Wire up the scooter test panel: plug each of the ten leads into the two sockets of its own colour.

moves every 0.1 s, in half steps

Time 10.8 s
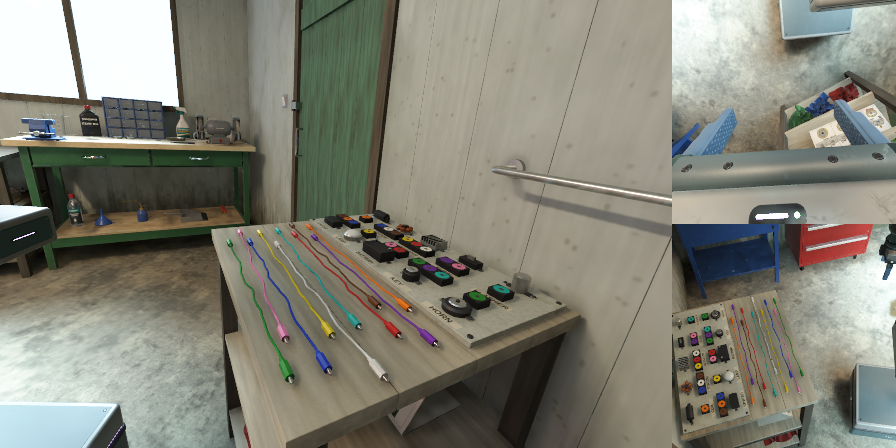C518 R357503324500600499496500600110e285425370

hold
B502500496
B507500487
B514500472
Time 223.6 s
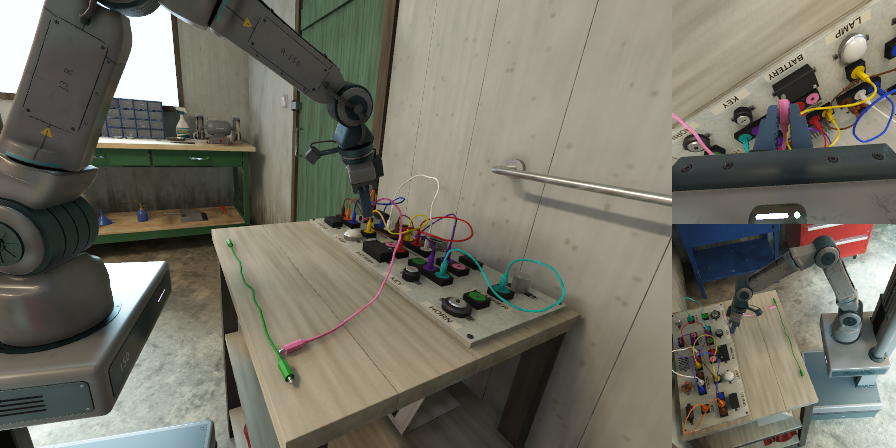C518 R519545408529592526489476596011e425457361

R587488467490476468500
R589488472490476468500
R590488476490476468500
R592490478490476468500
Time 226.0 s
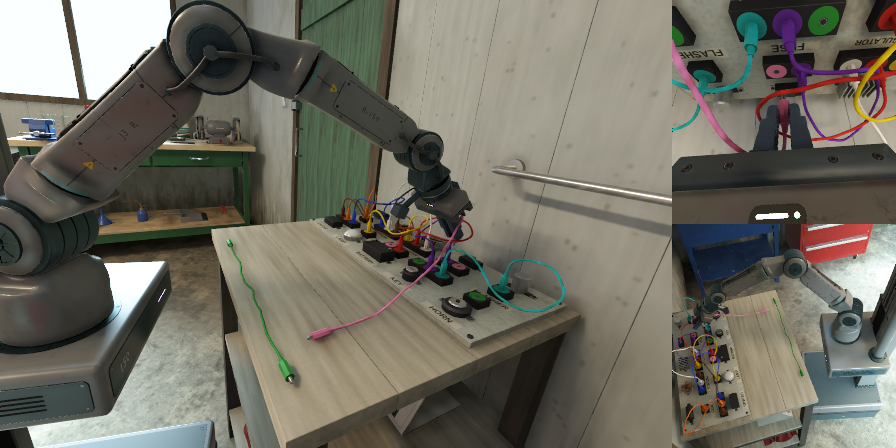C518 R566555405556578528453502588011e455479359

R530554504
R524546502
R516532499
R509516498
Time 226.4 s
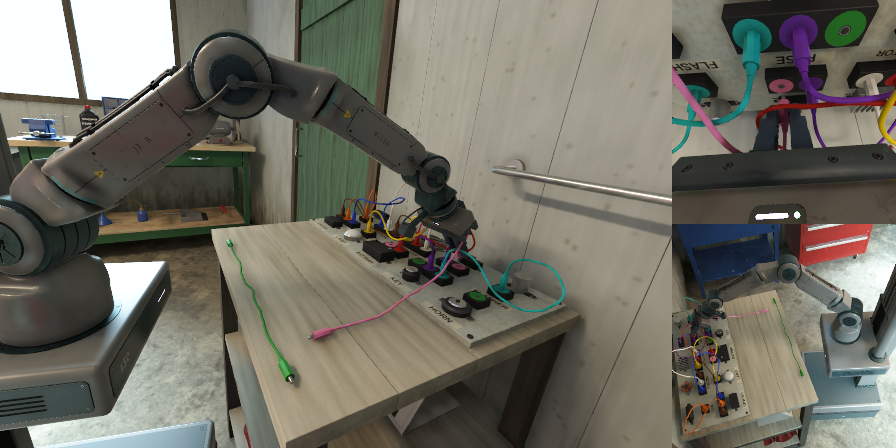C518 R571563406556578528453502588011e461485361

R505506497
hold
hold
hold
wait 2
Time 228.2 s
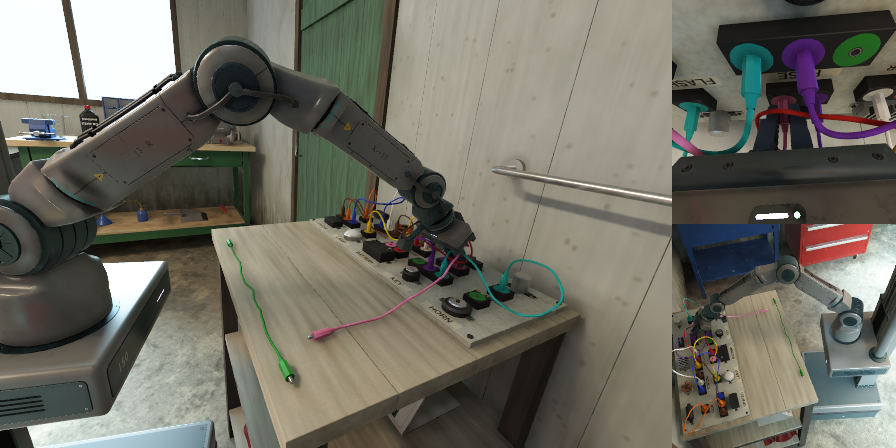C518 R571569405559576529454502589011e462488360

R502522500
R502512500
R502504500
R500498500
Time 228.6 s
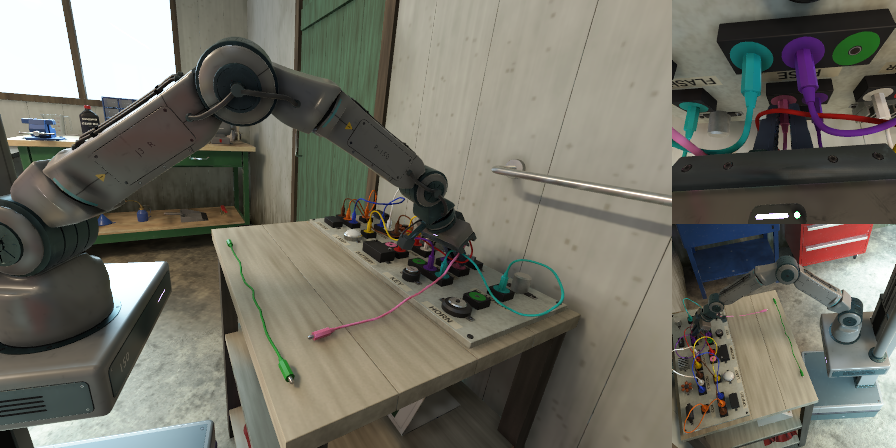C518 R571569405557577528453502589011e462488360

R500496500
hold
hold
R500496500500500500510
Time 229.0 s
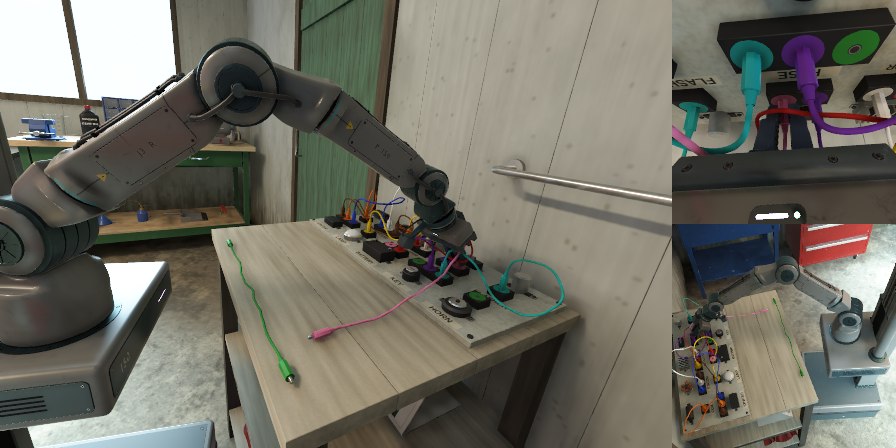C518 R571569405556578528453502589011e462488361

R500496500500500500507
hold
hold
R494494497
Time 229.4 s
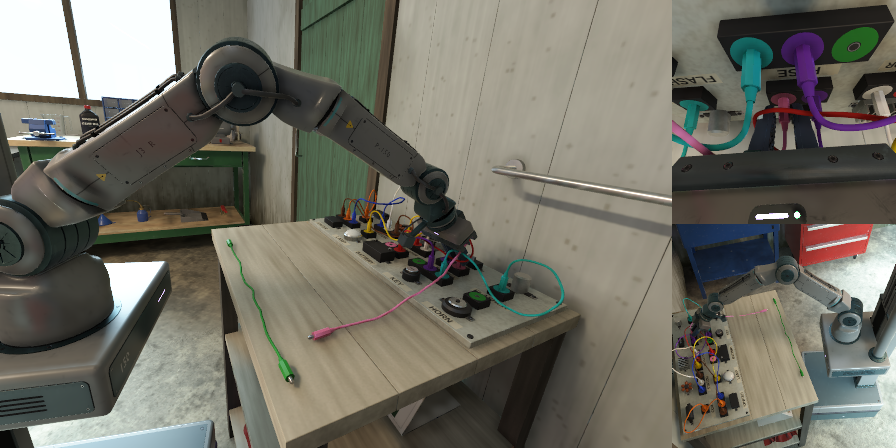C518 R571568405556578528454502589018e462487361

R485480491
R476460487
R470444484
R466432486497500506500
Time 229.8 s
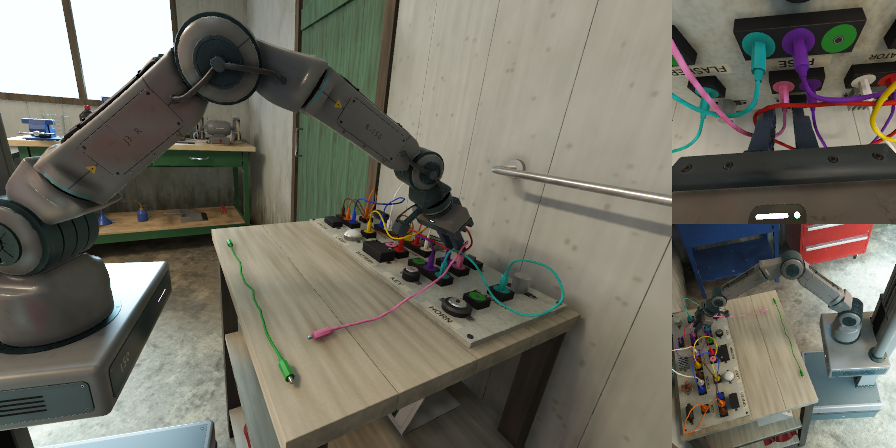C518 R566559403556578528454502589018e457481359

R466426484494500513500
R465430481488498522500
R460438474482498531500
R451454467479498535500
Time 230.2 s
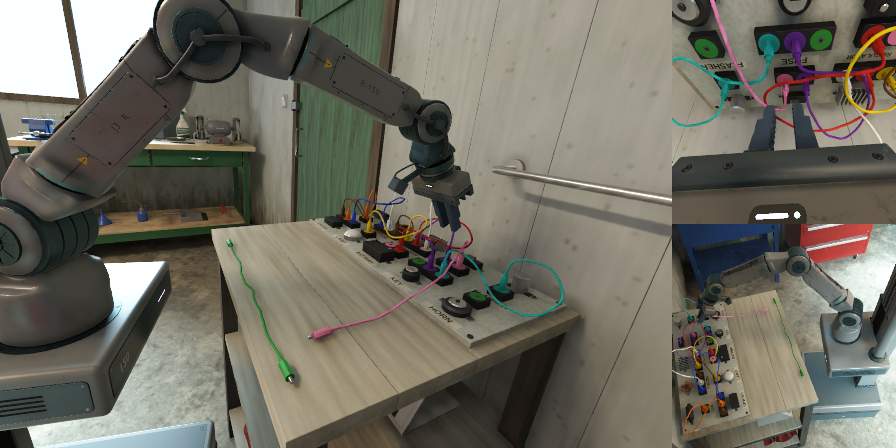C518 R558545398542588520453502588018e452475359

R443476457479500535500
R438496450479500535500
R439508448479498537500
R438516450479498537500
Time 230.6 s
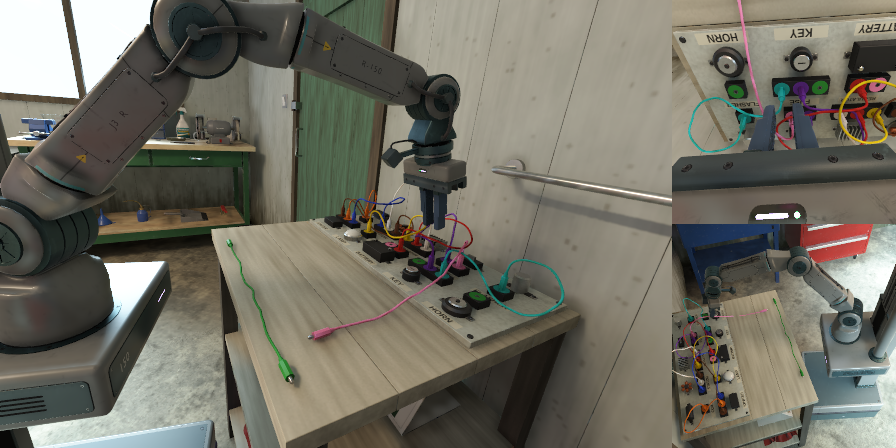C518 R546544388518598507452503587018e451474360

R439520448479500537500
R439518448479500537500
R439518448479498537500
R439518446479498537500
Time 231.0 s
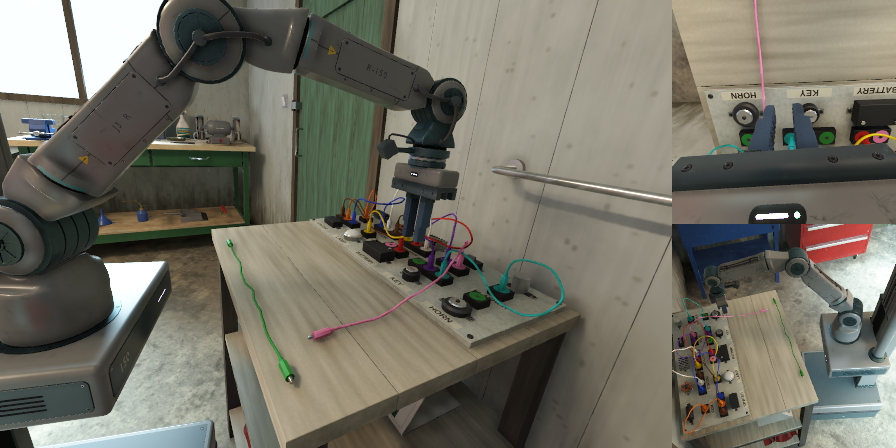C518 R533548378493599493450503587018e452476360

R439518448479498535500
R440518448479498535500
R439518448479500537500
R440522448479500537500
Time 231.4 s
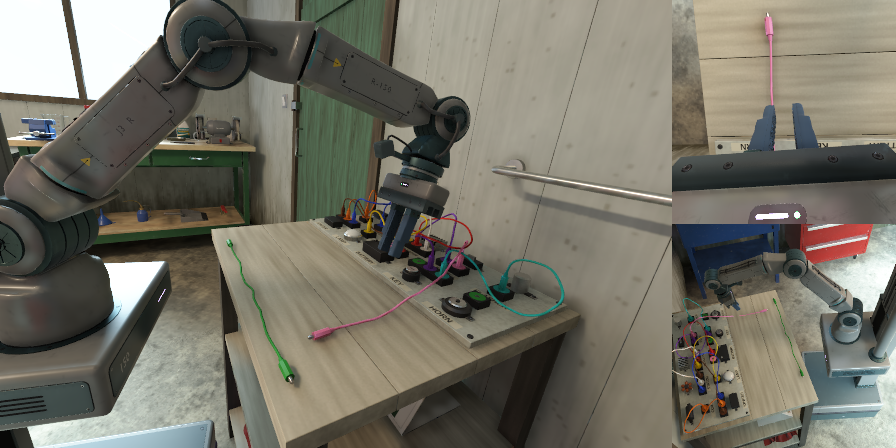C518 R520551367468592479450502586018e454478360

R442526451479500535500
R442530451481498535500
R444534453481498535500e521524494
R448540454479498535500e523528494
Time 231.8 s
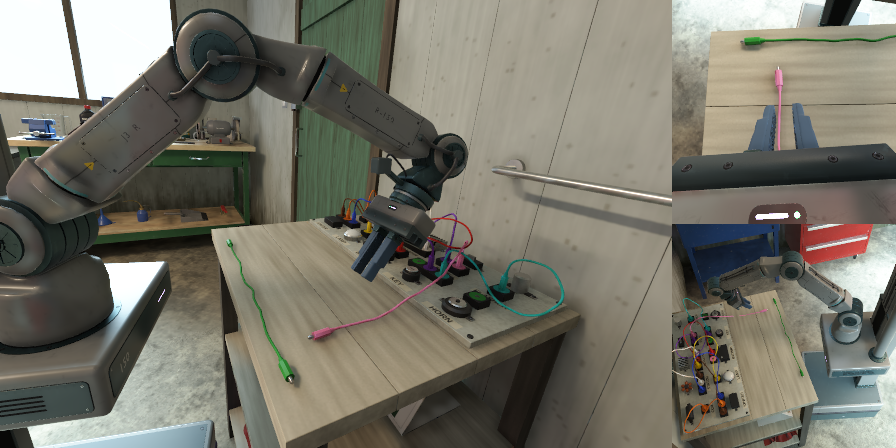C518 R508558357447578467448501586018e457481360

R451546458480500533500
R458542464485500526500
R468534474491500515500
R481520484497500506500
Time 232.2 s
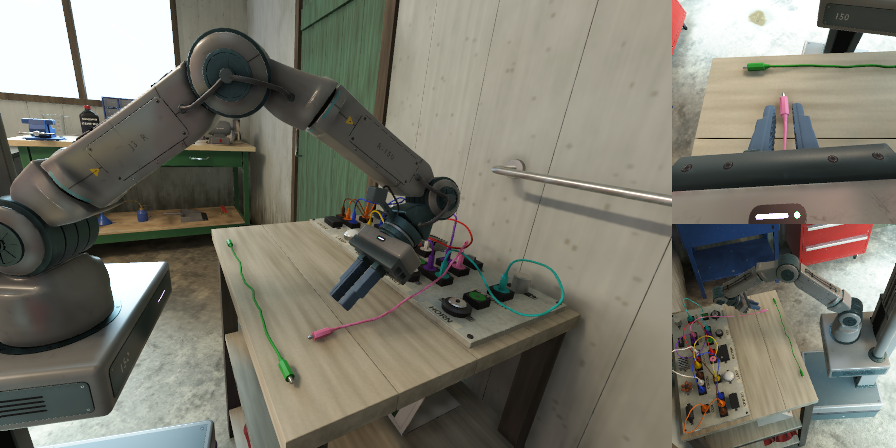C518 R500566351436565460448501585018e461486359

hold
hold
hold
R493512495
R484528489
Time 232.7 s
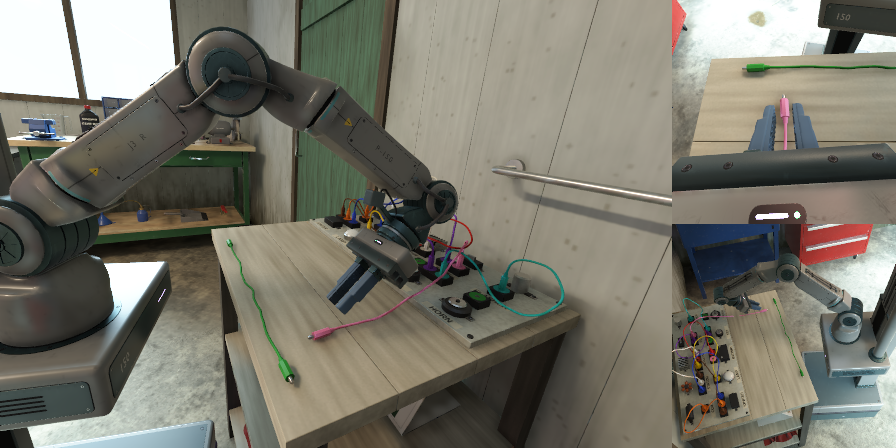C518 R499567350436566460448501585018e461486359

R480538486
R482542487
R485538491
R491530494
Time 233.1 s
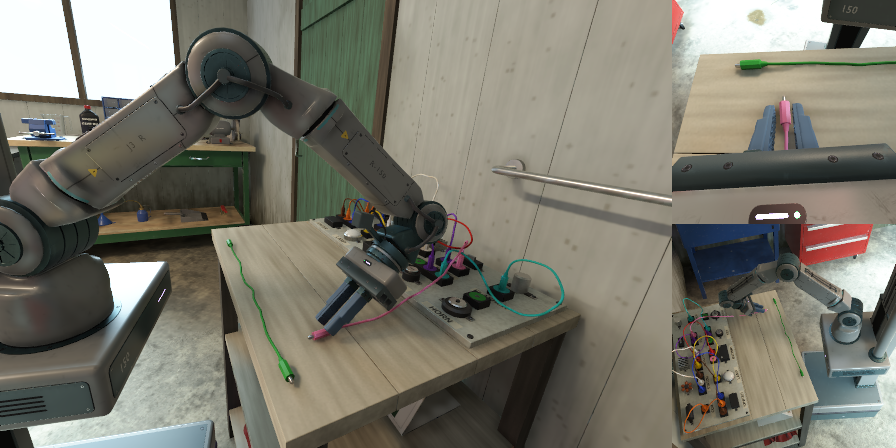C518 R495575347436565460448501585018e461486358

R496516497
hold
hold
R500502500500500500482
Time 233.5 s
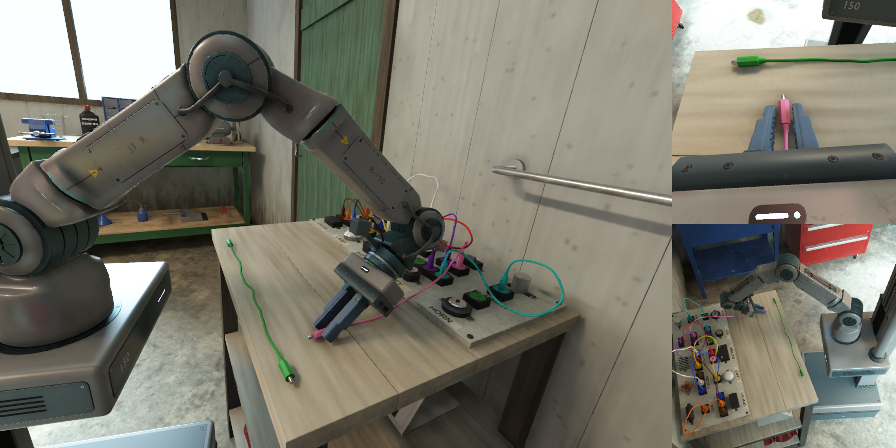C518 R495577347436565460448501585018e462487358

hold
hold
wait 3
R502484502
R507464503502498498500
